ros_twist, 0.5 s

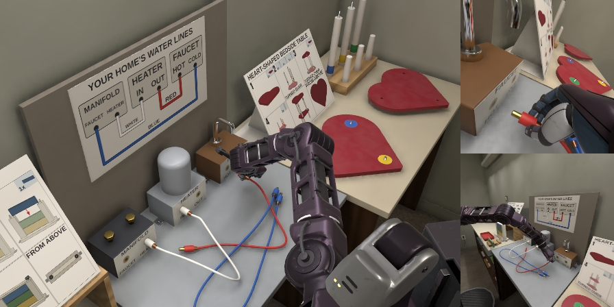R 88 -741 56, 20 -23 -95, -78 -63 -1, 10, tips 13 27 104, 20 51 106, 5 50 105, -9 36 47, -18 35 42. Base. Camera 300 303 1056, -12 -75 -65, -99 15 0

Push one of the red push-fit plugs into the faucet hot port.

twist: {linear: {x: 0.006, y: -0.010, z: -0.006}, angular: {x: 0.00, y: 0.00, z: 0.00}}
gripper: {position: 0.000}
thumb: {thumb_x: -0.002, thumb_y: -0.013, thumb_z: 0.008}
index: {index_x: 0.001, index_y: 0.007, index_z: 0.004}
middle: {middle_x: 0.001, middle_y: 0.006, middle_z: 0.004}
ring: {ring_x: 0.000, ring_y: 0.000, ring_z: 0.000}
little: {little_x: 0.000, little_y: 0.000, little_z: 0.000}
cmd_vel: {linear: {x: 0.000, y: 0.000}, angular: {z: 0.000}}
